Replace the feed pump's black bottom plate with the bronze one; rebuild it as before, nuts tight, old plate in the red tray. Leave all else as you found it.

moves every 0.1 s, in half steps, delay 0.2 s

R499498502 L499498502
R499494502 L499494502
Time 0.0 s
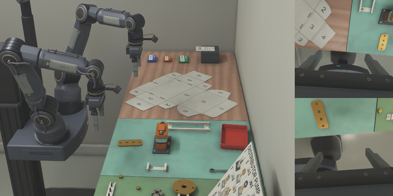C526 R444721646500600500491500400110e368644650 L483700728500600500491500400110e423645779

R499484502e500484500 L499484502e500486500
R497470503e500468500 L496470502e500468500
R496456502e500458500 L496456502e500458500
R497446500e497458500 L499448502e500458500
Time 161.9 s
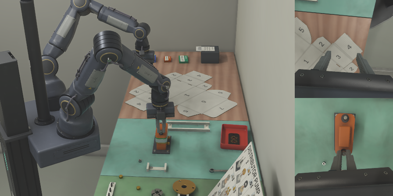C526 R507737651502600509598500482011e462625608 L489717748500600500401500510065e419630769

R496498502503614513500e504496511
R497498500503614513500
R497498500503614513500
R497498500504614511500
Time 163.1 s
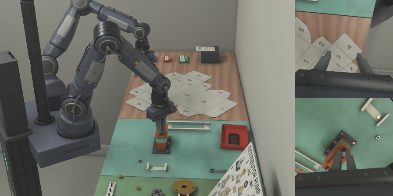C526 R507737651501600508410505457011e461621618 L489717748500600500401500510065e419630769

R497500500501612511500
R497500500501614511500
R497498500501612511500
R497498500501608511510e502500507
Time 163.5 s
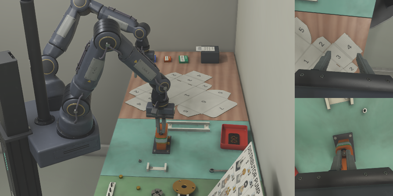C526 R507737651501600508407498537011e461619621 L489717748500600500401500510065e419630769

R497496500502568507507
hold
hold
R496496502502500501500
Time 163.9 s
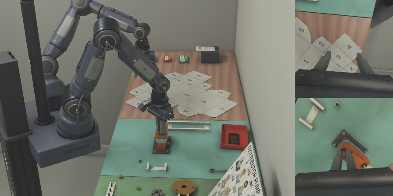C526 R507737651502600508438495578018e460619622 L489717748500600500401500510065e419630769

hold
hold
hold
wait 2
R498500499500454497500
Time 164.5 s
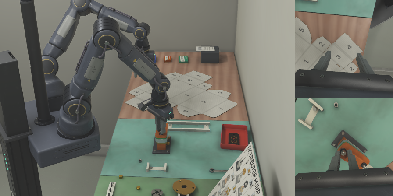C526 R507736651501600509438494578018e460619622 L489717748500600500401500510065e419630769

R498500499499408492500
R498498499498388490500
R497498500499386489500
R497498500500388490500
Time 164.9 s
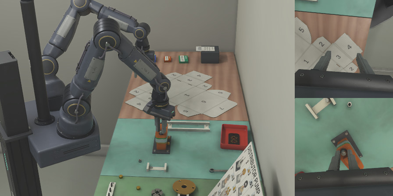C526 R507737651501600509406498535018e461620621 L489717748500600500401500510065e419630769

R497498500499388492500
R497498500498384490500
R499500502499386489500e504508483
R497500500499386489500
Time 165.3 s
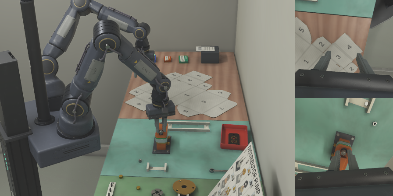C526 R507736651500600508411504455018e461621618 L489717748500600500401500510065e419630769

R498498499499388492500
R497498500499386492500
R497498500499386489500
R497500500499386489500
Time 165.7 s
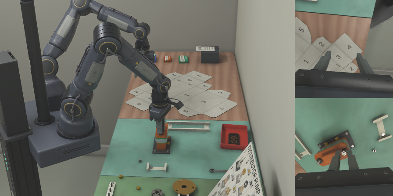C526 R507737651500600508474508404018e461622615 L489717748500600500401500510065e419630769

R497498500498388490500e505510481
R497498500499388492500
R498498499500388490500
R498500499499388489500
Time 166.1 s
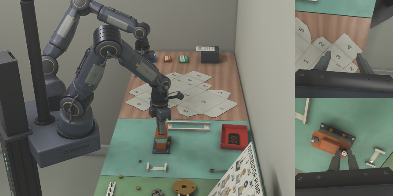C526 R507737651501600508555507417018e462624611 L489717748500600500401500510065e419630769

R497500500498386490500
R497498500498386490500
R499498502500388490500e503516477
R497498500500388490500
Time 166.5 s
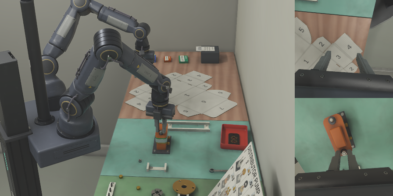C526 R507737651501600508599500485018e462625608 L489718748500600500401500510065e419630769

R497498500499388489500
R497498500499386489500
R497500500498388490500e509520473
R497500500498386490500
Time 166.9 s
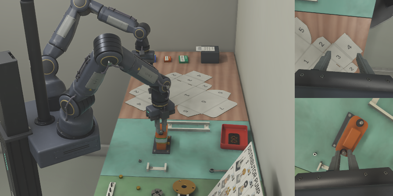C526 R507737651501600509578493563018e462628604 L489717748500600500401500510065e419630769

R499498502500386490500
R497498500500386490500
R497498500499386489500e507528469
R497498500498388490500
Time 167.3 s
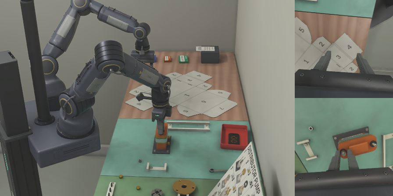C526 R507737651501600509505491599018e464633598 L489717748500600500401500510065e419630769

R497498500499394492500
R497500500499434494500
R497500500500472497500
hold
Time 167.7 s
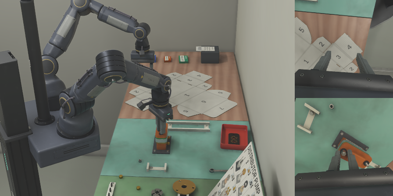C526 R507737651500600509439493579018e465638593 L489718748500600500401500510065e419630769

R499498502500500500482
hold
R497498500
hold
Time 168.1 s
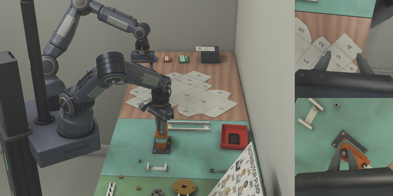C526 R507737651500600509437493578018e465638593 L489717748500600500401500510065e419630769

hold
hold
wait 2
R497498500500548503500
R497498500502594507500
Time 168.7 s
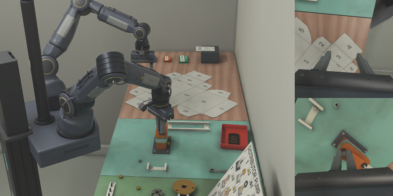C526 R507737651500600509437493578011e465638593 L489717748500600500401500510065e419630769

R496498502501614511500
R496498502503614513500e498482524
R496498502503614513500
R496498502502612510500
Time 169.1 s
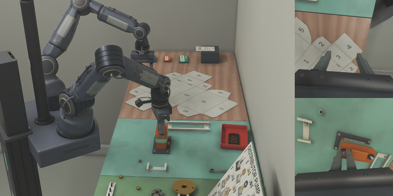C526 R507737651501600508497492600011e464633598 L489717748500600500401500510065e419630769

R496498502502612510500
R496498502504614511500
R496498502504614511500
R496498502501612511500e502490514
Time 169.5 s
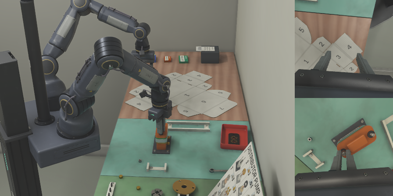C526 R507737651502600508572493569011e463628604 L489717748500600500401500510065e419630769

R496498502501614511500
R496498502501614511500
R496498502501614511500
R496498502503614513500
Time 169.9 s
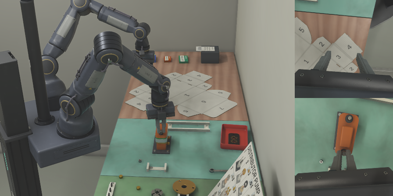C526 R507737651502600509600499492011e462625608 L489717748500600500401500510065e419630769

R497498500503616513500
R497498500503614513500
R497498500503614513500e502498510
R497498500504614511500
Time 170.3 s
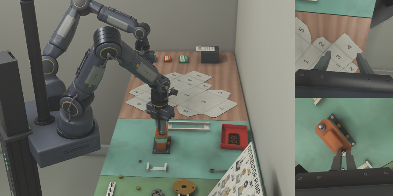C526 R507737651502600508562505421011e462623613 L489718748500600500401500510065e419630769

R497498500504612511500
R497498500504616511500
R497498500504614511500
R497498500501614511500
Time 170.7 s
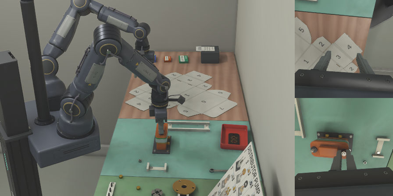C526 R507737651501600508483508402011e461622615 L489717748500600500401500510065e419630769

R497498500501614511500
R497498500502614510500e501498508
R497498500502614510500
R497498500501614511500
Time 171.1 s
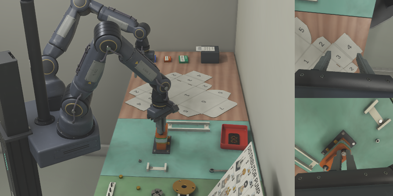C526 R507737651501600508415505448011e461621618 L489717748500600500401500510065e419630769

R497498500501614511500
R497498500501610511500
R497498500501612511500
R497498500501606511510
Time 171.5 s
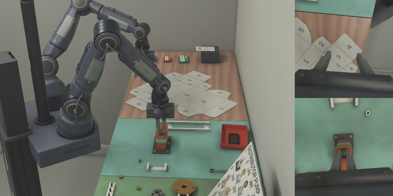C526 R507737651502600509404499528011e461620621 L489717748500600500401500510065e419630769

R497496500501566508507
R496494502
R496494502502504501500
L497498500
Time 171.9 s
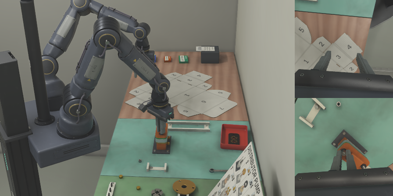C526 R507737651501600508438494578011e461619624 L489718748500600500401500510065e419630769

R497496500
hold
hold
hold
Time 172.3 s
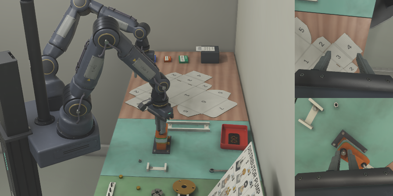C526 R507736651501600509438494578018e460619623 L489717748500600500401500510065e419630769

R497498500500454497500
R497498500499408492500e505506484
R498500499498390490500
R498500499498386490500
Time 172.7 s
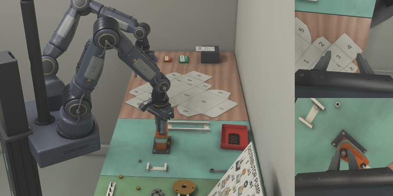C526 R507736651500600509422495562018e461619622 L489717748500600500401500510065e419630769

R497500500500384490500
R497498500500388490500
R497498500499386489500
R497498500498388490500
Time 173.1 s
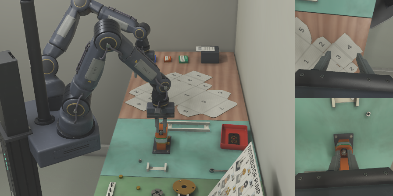C526 R507737651501600509401502484018e461620619 L489718748500600500401500510065e419630769

R497500500499386492500e505510481
R497500500499394492482
R498500499499432494500
R497500500500474497500
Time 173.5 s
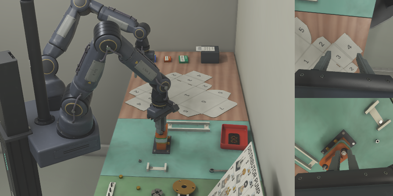C526 R507737651500600509445507417018e461622616 L489718748500600500401500510065e419630769

hold
hold
hold
hold
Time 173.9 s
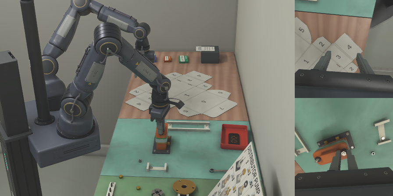C526 R507737651501600509464508407011e462622615 L489717748500600500401500510065e419630769

hold
R497498500500538503500
R497498500501574506500
R497498500501590508500
R497498500502590510500
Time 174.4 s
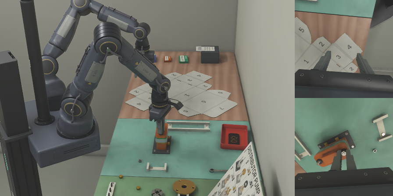C526 R507737651501600508440508420011e461621617 L489717748500600500401500510065e419630769

R497498500501590508500
R497498500501584508500
R497498500501552506500
hold
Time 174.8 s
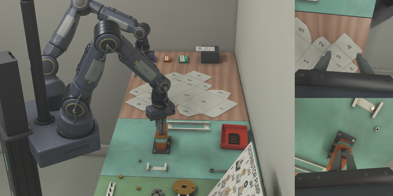C526 R507737651501600509404503473011e461620619 L489717748500600500401500510065e419630769

hold
hold
R497498500501548506500e503502500
R497498500501586508500
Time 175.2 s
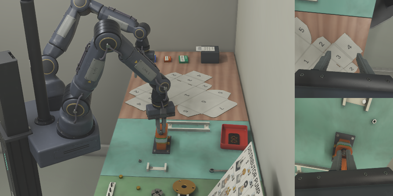C526 R507737651501600509402503481011e461620620 L489717748500600500401500510065e419630769

R497498500501566506500
R497498500500524503500
hold
hold
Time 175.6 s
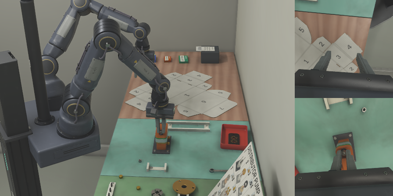C526 R507737651502600509403500523011e461620620 L489717748500600500401500510065e419630769

R497498500501546506500
R497498500502584510500
R497498500501566508500
R497498500501526506500
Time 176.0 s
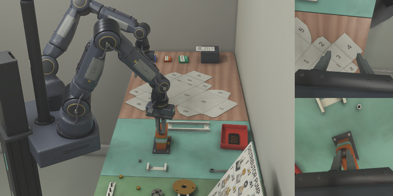C526 R507737651502600509414497551011e461619622 L489717748500600500401500510065e419630769

hold
hold
R497498500502530504500
R497498500501556506500
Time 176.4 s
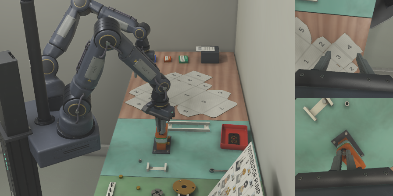C526 R507737651501600509420496560011e461619622 L489717748500600500401500510065e419630769

R497498500501544506500
hold
hold
R496496502502502501510
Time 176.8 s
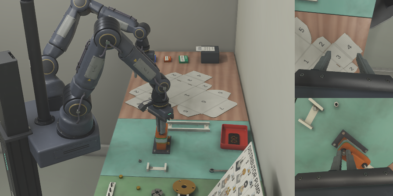C526 R508737651501600508439494579011e461619623 L489717748500600500401500510065e419630769

R496494502502496501507
R496494502501462498500
R497496500499426494500
R498500499499408492500
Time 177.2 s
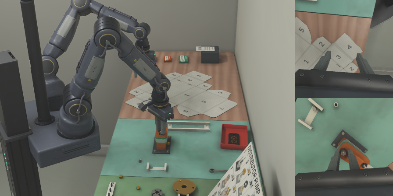C526 R507737651501600509431494572021e461619623 L489717748500600500401500510065e419630769

R498500499499408492500e504506483
R497500500499408492500
R497500500501414493482
R497500500501446496500
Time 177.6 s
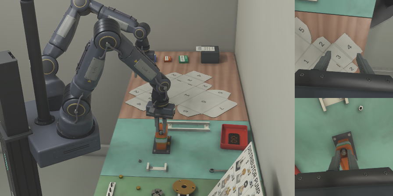C526 R507737651501600508401500512018e461620620 L489717748500600500401500510065e419630769

R496500502501478498500
hold
hold
R496500502500500500500
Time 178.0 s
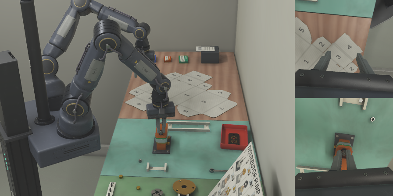C526 R507737650501600509401502488011e461620619 L489717748500600500401500510065e419630769

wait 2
R496500502499546504500
R496500502499586507500
R496500502502568507500
R497500503502528504500
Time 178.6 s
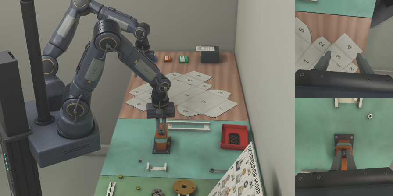C526 R507737650501600508401500517011e461620621 L489717748500600500401500510065e419630769

hold
hold
R497500503502552504500
R497500503504590508500
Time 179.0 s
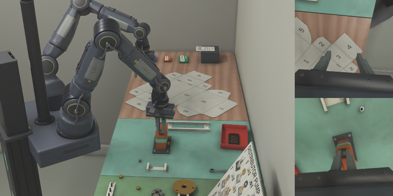C526 R507737650501600508404499527011e461620621 L489717748500600500401500510065e419630769

R497500503502572507500
R496500502502532504500
hold
hold
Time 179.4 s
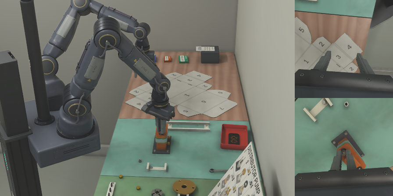C526 R507737651501600508423496564011e461619623 L489717748500600500401500510065e419630769

R497500500500526503500
R497500500502546504500
R497500500502538504500
hold
